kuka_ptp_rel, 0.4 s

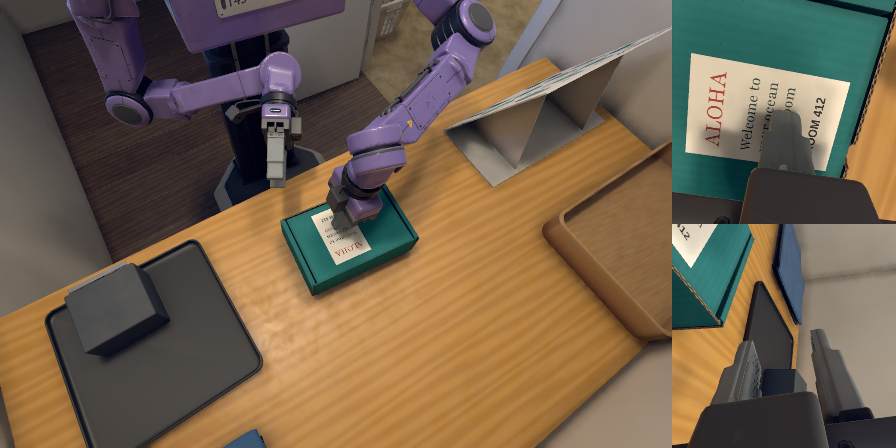R joints -5 17 122 129 146 -113 15, 399 -115 146, 87 -42 -24, 22 -11 97, 40. L joints 67 16 104 83 -77 -101 5, 508 -34 86, 0 -20 -98, -100 1 -1, 0. Torso joints 766. Base. Camera 748 -216 713, -35 25 -90, 46 89 7

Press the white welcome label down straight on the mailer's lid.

R: PTP_REL {A1 0.02, A2 -0.05, A3 -0.04, A4 -0.03, A5 -0.03, A6 -0.03, A7 -0.01}
L: PTP_REL {A1 0.16, A2 0.40, A3 -0.25, A4 0.65, A5 0.17, A6 0.14, A7 0.27}
